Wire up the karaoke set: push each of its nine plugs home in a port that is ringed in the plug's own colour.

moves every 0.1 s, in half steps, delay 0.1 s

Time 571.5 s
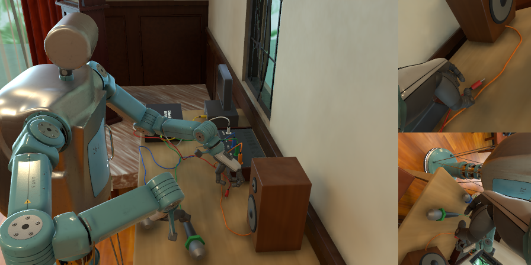C527 R489672455557568546419536546010t517529607i518565607m507543574e424628385 L530710548496599487404500527011t518472606i518434608m506457574e450672605

L500508484
L500516479
L499522481
L499526486
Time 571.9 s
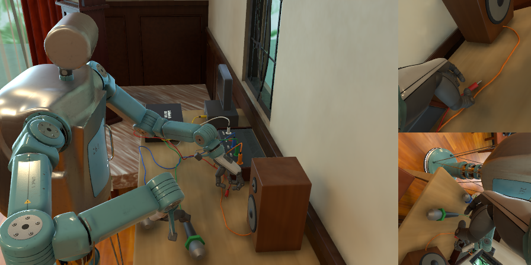C527 R489672455557568546419536546010t517529607i518565607m507543574e424628385 L530713545496599487404500527011t518472606i518434608m506457574e451672603

L499524490t500498500i500503500
L500518496t500496500i500505500
L498512499t500496500i500505500
L500506500t500497500i501505500
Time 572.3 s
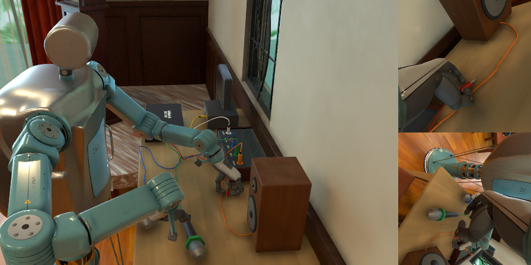C527 R489672455557568546419536546010t517529607i518565607m507543574e424628385 L530717544496599487404500527007t518470606i518438608m506457574e450674600

L500504500t500497500i501505500
Li501505500
Lt500497500i500505500
Lt500498499i500503498
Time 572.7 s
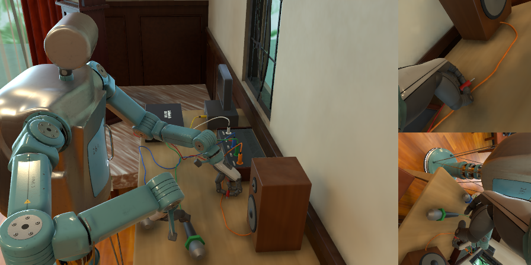C527 R489672455557568546419537546010t517529607i518565607m507543574e424628385 L530717544496599487404500527003t518468607i519443608m506457574e450674600

Lt501492496i502508495m500500498
Lt502486493i503513492m500500497
Lt501485493i502514492m500500497
Lm500500497
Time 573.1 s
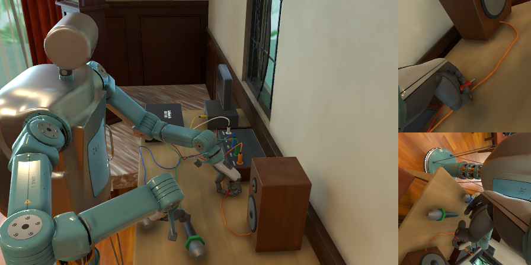C527 R489672455557568546419536546010t517529607i518565607m507543574e424628385 L530717544496599487404500527000t518466606i519445607m506457571e450674600

L499498502t502482491i503516490m500500497
L495486504t503481489i503518488m500500497
L493470510t503480489m500500497
L485450515502502496500m500500497
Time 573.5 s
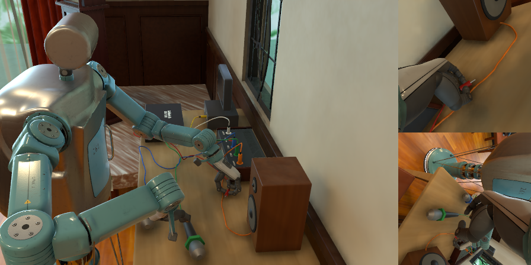C527 R489672455557568546419536546010t517529607i518565607m507543574e424628385 L529715544496599487404500527000t517465606i519445608m506456568e450674601

L479436523508506493500m500500497
L469424531520516484500e495476552
L465416540532524474500m500499498
L460418549537528470500
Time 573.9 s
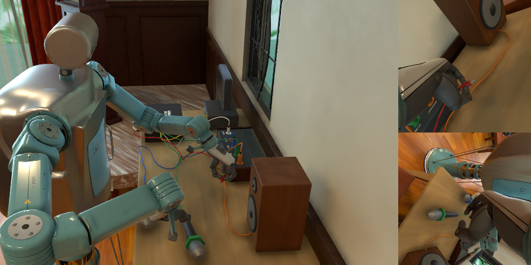C527 R489672455557568546419536546010t517529607i518565607m507543574e424628385 L525702550505600497406506534000t517465606i519445608m506456565e449671608

L461424556537528470500
L464434567537526470500
L468446576537526470500
L474458586537528470500
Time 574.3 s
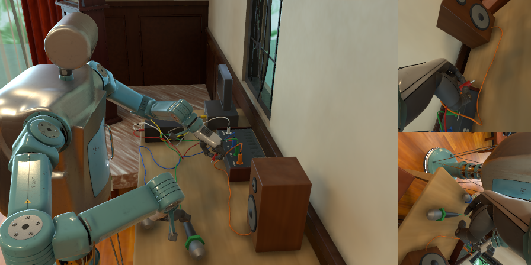C527 R489672455557568546419536546010t517529607i518565607m507543574e424628385 L517685566532592522419515557000t517465606i519445608m506455564e442661627

L479468593537528470500
L485478599537526470500
L491486600537526470500
L498492601537526470500
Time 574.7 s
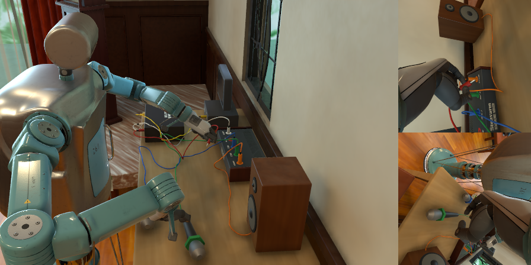C527 R489672455557568546419536546010t517529607i518565607m507543574e424628385 L515679583553577534433514573000t517465606i519445608m506455564e431651640

L504494602537526470500
L512498604537526470500
L521504600537526470500
L533512595535528469500
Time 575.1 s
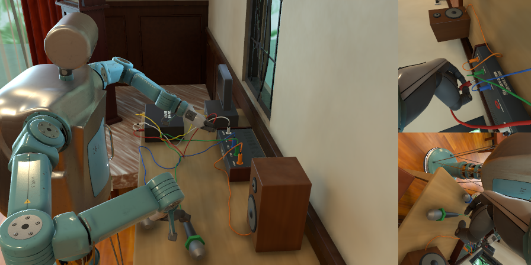C527 R489672455557568546419536546010t517529607i518565607m507543574e424628385 L517678605575553540450505587000t517465606i519445608m506455564e418633651

L547518585534526471500
L564530566530520478500
L576536548520514484500
L574538526509508491500
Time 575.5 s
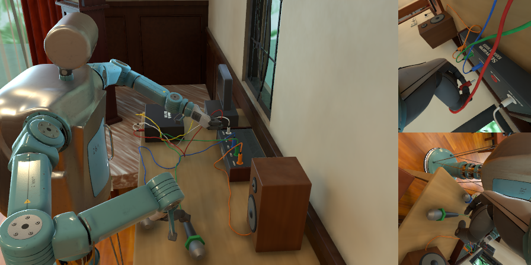C527 R489672455557568546419537546010t517529607i518565607m507543574e424628385 L531682622590528534466492594000t517465606i519445608m506455564e416640649

L560538514504502497500
L542532507
L527526505
hold
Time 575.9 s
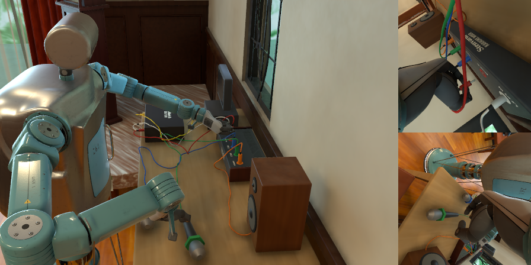C527 R489672455557568546419537546010t517529607i518565607m507543574e424628385 L540689624590527534467491594000t517465606i519445608m506455564e422648644

hold
L500500500
hold
hold
L499502497497500494500
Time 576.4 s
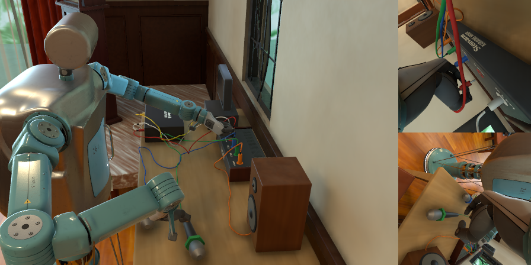C527 R489672455557568546419536546010t517529607i518565607m507543574e424628385 L541690624590527534467491594000t517465606i519445608m506455564e424650643

L496506498493502487500
L494512499491500484500
L495510502491498484500e474578447
L496510500491498484500e479572443
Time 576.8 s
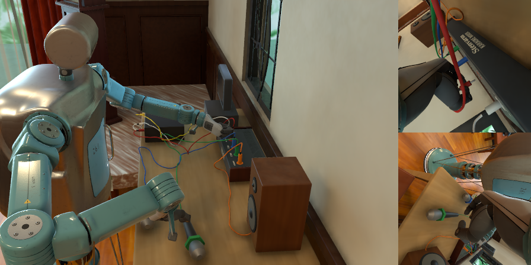C527 R489672455557568546419536546010t517529607i518565607m507543574e424628385 L541691624592520533467499594000t517465606i519445608m506455564e420659638

L494512499491500484500e485564444
L496512500493500487500e492544457
L497512501e498524474
L500510500e502510488
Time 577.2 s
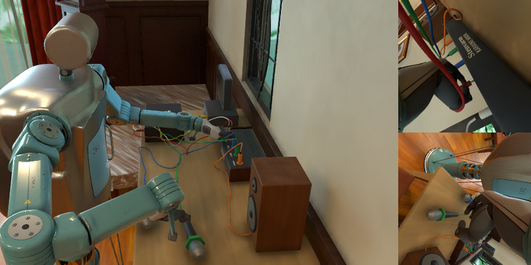C527 R489672455557568546419536546010t517529607i518565607m507543574e424628385 L540693624594513532467508594000t517465606i519445608m506455564e417673627

L501512498e502508492
L503508499e503504495
Le501502498
hold
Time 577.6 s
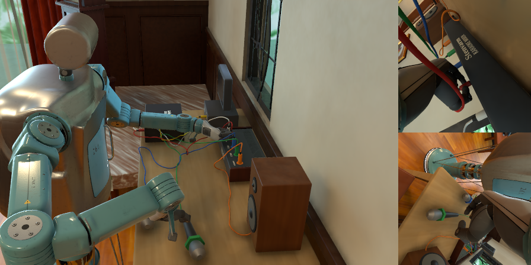C527 R489672455557568546419536546010t517529607i518565607m507543574e424628385 L540694624594513532467508594000t516465606i519445608m506455564e417674625

hold
hold
L499510502t504479487i505520485m500499499
L498518504t504478486i505521484
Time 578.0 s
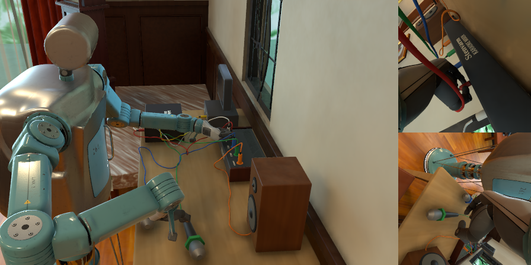C527 R489672455557568546419537546010t517529607i518565607m507543574e424628385 L540695624594513532467508594000t516465606i519445608m506455563e417674625

L498522504
L497520505500500500500
L497522505
L497526505
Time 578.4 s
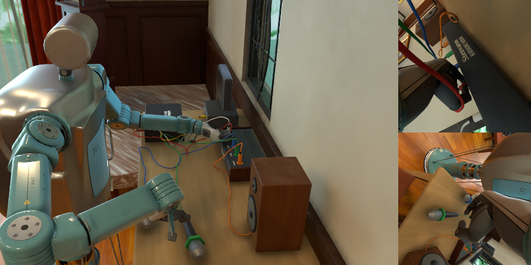C527 R489672455557568546419537546010t517529607i518565607m507543574e424628385 L539696624594512532467508594000t515464606i519445608m506454563e418675624

L496528507
L496532507
hold
hold
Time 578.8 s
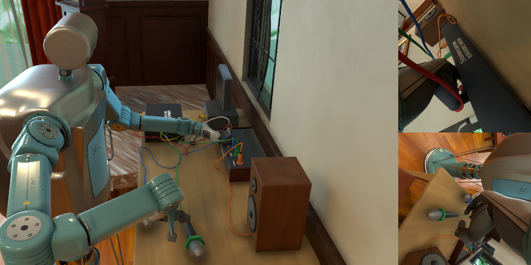C527 R489672455557568546419536546010t517529607i518565607m507543574e424628385 L540698624594512531468509594000t514464606i519444609m506454563e418676622

hold
L497516505i505522483
L499508502t505484491i503516488m500501503
L500504500t504497498i501503496m500501506
L500500500t503506502i499492499m500501509
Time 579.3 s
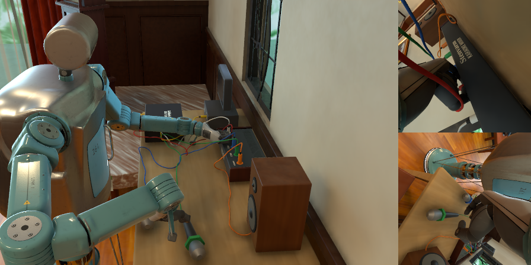C527 R489672455557568546419536546010t517529607i518565607m507543574e424628385 L540697624594513532467508594000t515464606i519444608m506455564e418676623

L499500497t502507502i498491499m500500506
L497498496t502507502i499492500m500500502
L490496497499500502500t500503500i499497501m500500502
L482494495499500506500
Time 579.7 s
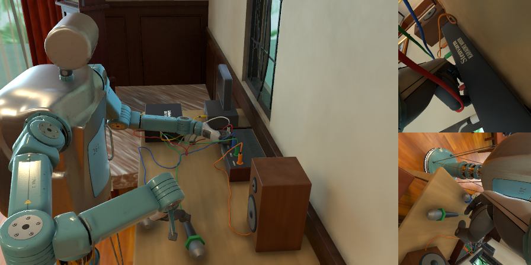C527 R489672455557568546419536546010t517529607i518565607m507543574e424628385 L540697623594513532467508594010t518470608i518435607m506456571e417675624

L475488491496500512500t500499499i500501500m500501503
L469478490494500515500
L470460488491500520500
L471442487491502525500
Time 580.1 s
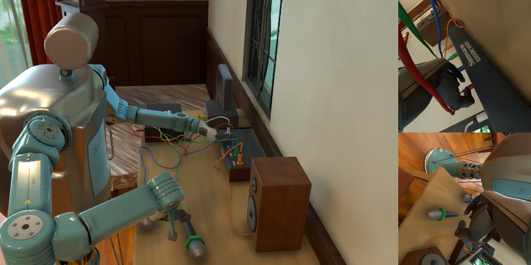C527 R489672455557568546419536546010t517529607i518565607m507543574e424628385 L534694622592523532466508594010t518471607i517435608m506457574e412664636

L471428487491502529500
L471422487489502533500t500503500i500498500
L474438493490500527500t499509501i499492500
L479462500495498518500t497514501i498487500
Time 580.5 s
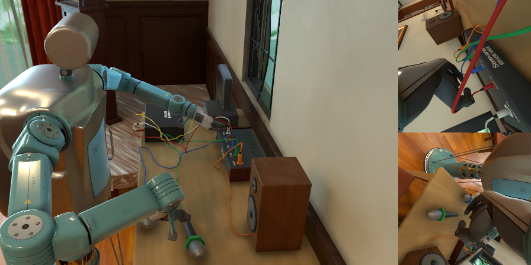C527 R489672455557568546419537546010t517529607i518565607m507543574e424628385 L529682618587541529466507594010t518471606i518435608m506457574e416638650

L483480498496500512500t497515507i498484508
L484480496496500512500t498515513i499483516
L483482493496502512500t500516515i500484515
L484480496497500510500t501518510i500484508
